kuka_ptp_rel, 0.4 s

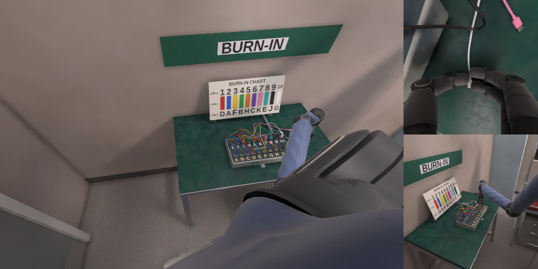R joints 8 22 60 73 33 -97 -8, 346 -956 2, 0 -1 -100, 4 -100 1, 1, tips 0 -14 159, 15 6 159, -15 11 160. Torso joints 943. Base. Head -35 50. Camera 116 -54 954, 52 -36 -77, -57 -82 0

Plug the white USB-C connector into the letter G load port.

PTP_REL {A1 -0.19, A2 0.09, A3 -0.21, A4 0.44, A5 0.08, A6 -0.51, A7 0.13}
GRIP(0.0)
SET_thumb({thumb_x 0.0, thumb_y 2.3, thumb_z -1.9})
SET_index({index_x 0.0, index_y -2.2, index_z -1.1})
SET_middle({middle_x 0.0, middle_y -2.9, middle_z -1.1})
